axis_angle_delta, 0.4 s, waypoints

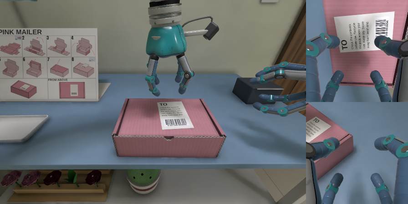R 442 -257 150, 65 63 -43, 27 -72 -64, 66, tips 0 -40 123, 39 0 123, 0 39 123, -39 0 123. L 456 -37 158, 7 -11 -99, -72 -70 3, 64, tips 0 39 123, 39 0 124, 0 -38 123, -38 0 124. Base. Head 0 32. Camera 166 0 288, 85 0 -53, 0 -100 0

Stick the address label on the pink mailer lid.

right position: 0.0 0.1 0.0; gripper: 6.5; thumb: 0.0 0.1 0.0; index: 0.0 0.0 0.0; middle: 0.0 0.0 0.0; ring: 0.1 0.0 0.0
left position: 4.8 1.8 2.4; rotation: -0.89 -0.45 0.01 3.9; gripper: 6.6; thumb: 0.0 0.1 0.0; index: 0.1 0.0 0.0; middle: 0.0 -0.1 0.0; ring: -0.1 0.0 0.0
base: 0.0 0.0 0.0
